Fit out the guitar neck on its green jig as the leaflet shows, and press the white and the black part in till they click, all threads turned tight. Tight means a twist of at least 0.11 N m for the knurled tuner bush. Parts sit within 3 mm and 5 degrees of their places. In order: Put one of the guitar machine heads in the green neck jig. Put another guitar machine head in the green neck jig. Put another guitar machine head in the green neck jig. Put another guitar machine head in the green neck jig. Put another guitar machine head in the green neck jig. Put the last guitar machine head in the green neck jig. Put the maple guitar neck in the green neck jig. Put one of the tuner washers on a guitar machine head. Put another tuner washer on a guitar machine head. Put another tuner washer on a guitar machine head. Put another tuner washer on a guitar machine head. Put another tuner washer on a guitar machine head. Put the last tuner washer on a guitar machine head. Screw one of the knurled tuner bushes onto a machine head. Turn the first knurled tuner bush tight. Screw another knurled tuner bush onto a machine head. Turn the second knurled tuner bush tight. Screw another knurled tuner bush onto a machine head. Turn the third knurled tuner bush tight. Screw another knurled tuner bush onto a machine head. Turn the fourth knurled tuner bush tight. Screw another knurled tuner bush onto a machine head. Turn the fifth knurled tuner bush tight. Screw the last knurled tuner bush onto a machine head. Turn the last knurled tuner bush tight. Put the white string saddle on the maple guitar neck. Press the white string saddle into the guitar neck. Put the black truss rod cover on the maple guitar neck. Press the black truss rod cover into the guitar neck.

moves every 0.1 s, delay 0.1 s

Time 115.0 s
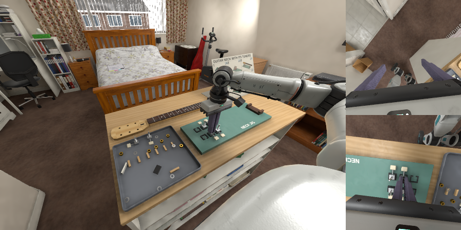C539 R549605352503600499410503457006e610539311 L384567264500600500518500598128e378516191

R500501500501500503500
hold
hold
R499501500500500500520
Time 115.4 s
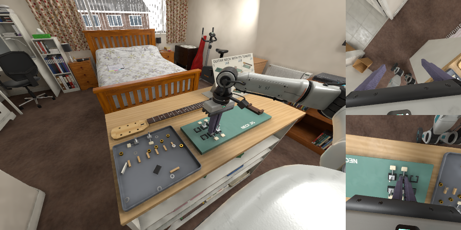C539 R549605352500600500410500457006e611539309 L384567264500600500518500598128e378516191

hold
hold
hold
R501499500
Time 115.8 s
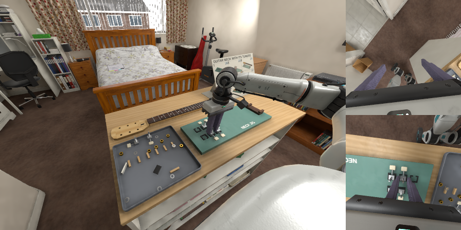C539 R549605351500600500410500457026e611539309 L384568264500600500518500598128e378516191

R501492500
R500484500
R497477500
R491475500
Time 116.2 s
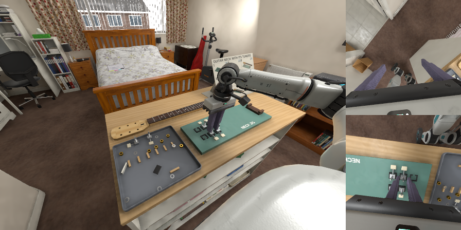C539 R548599351500600501410500457026e611538310 L384567264500600500518500598128e378516191

R477483499499501500500
R462494498499502500500
R451499499500502500500
R446500499500502500500
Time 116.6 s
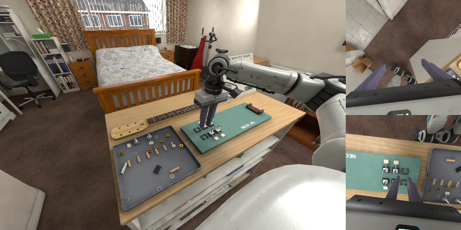C539 R533594351500600500409500459026e600538319 L384567264500600500518500598128e378516191

R444500498500502500500e457499527
R444500497500502500500e455498523
R444500498501502500500e453499520
R445501498501503500500e451500516
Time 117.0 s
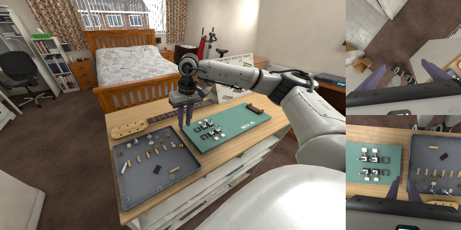C539 R509594350501600500408501461026e580538330 L384567264500600500518500598128e378516191

R445503498500503501500e451499513
R445506498500502501500
R445509498500502501500
R449511498501502501500
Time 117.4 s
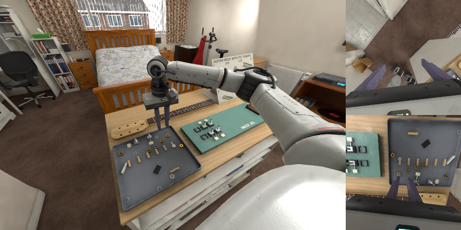C539 R485597350501600499406500465026e557538334 L384568264500600500518500598128e378516191

R462507499
R477503500
R490500500500501501500
hold
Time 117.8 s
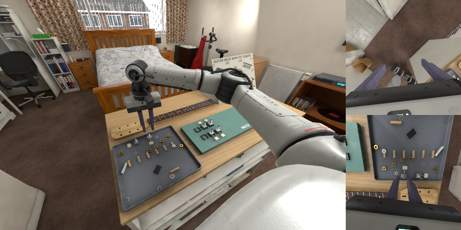C539 R473599349500600500406500467026e546539333 L384568264500600500518500598128e378516191

hold
hold
R501504501
R501510501500499500500
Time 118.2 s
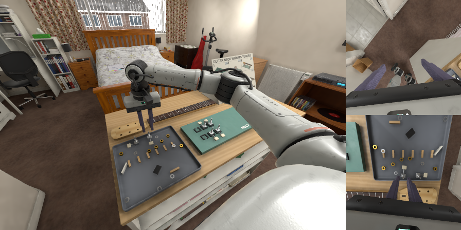C539 R473599349500600500406500467026e546539334 L384568264500600500518500598128e378516191

R501518501
R500523500
R500520500
R500513500500500500474
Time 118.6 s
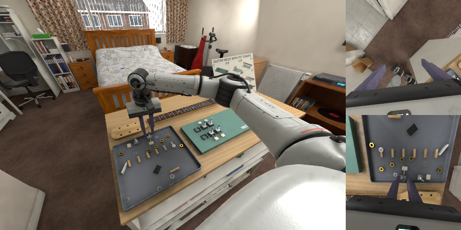C539 R473608349500600500406500466026e547543333 L384568264500600500518500598128e378516191

R500506501
R500503500
hold
hold
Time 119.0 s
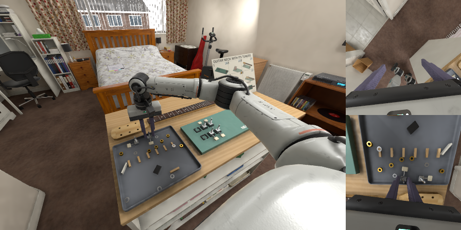C539 R473609350500600500406500466007e547544333 L384568264500600500518500598128e378516191

hold
hold
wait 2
R500493500
R500484500
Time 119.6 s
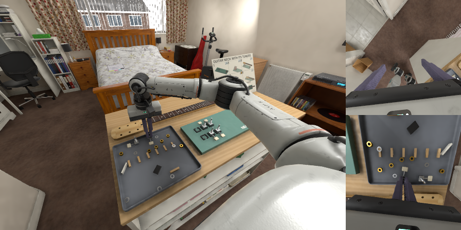C539 R473608350500600500406500466006e547543333 L384568264500600500518500598128e378516191

R501471500
R503464500
R515472499500499499500
R529485499499498498500
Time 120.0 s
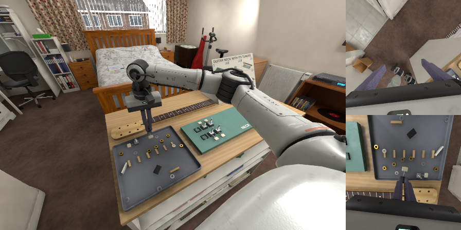C539 R476596350501600500406501466006e549537334 L384568264500600500518500598128e378516191

R543494499499498497500
R553499498499497497500
R557501497498497497500
R557500498498497496500
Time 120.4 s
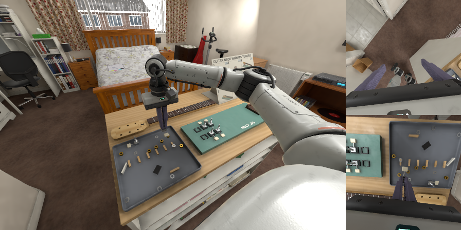C539 R498595349504600499408503462006e568538333 L384568264500600500518500598128e378516191

R556500498498497496500
R556500498498496496500
R557500498498496496500
R556501498498497496500
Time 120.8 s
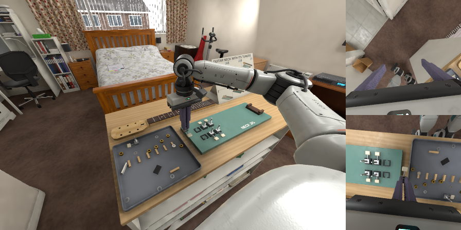C539 R522594348509600497410507457006e587538327 L384568264501600500518500598128e378516191

R548504498498498496500
R538507499499498497500
R523512500
R509515500500499499500
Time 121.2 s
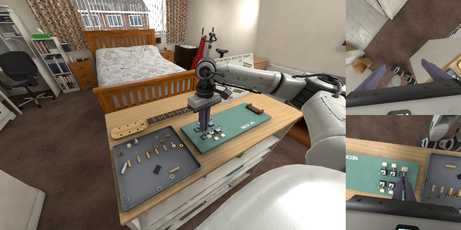C539 R539598347513599496412509454006e599539320 L384568264500600500518500598128e378516191

R502511500
hold
hold
hold
R499502501
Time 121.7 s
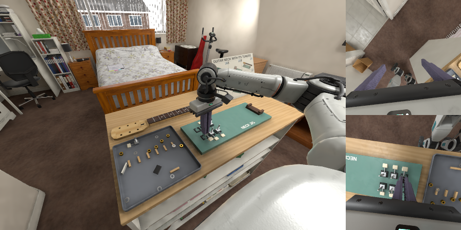C539 R540600347513599496412510453006e599539320 L384568264500600500518500598128e378516191

R499505501
R500506500
R500505500
R500504500
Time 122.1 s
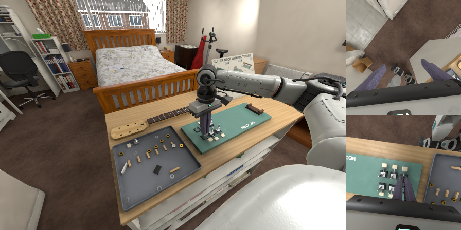C539 R540602347513599496412510453006e599540320 L384568264500600500518500598128e378516191

R500503500
R499502501
R498501501
R497500501500500501500
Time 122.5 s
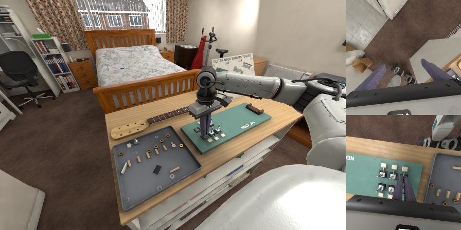C539 R539604347514599496412510453006e599540320 L384568264500600500518500598128e378516191

R497500501501500503500
R498501501502500505500
R499502501502500506500
R500502501502500507500
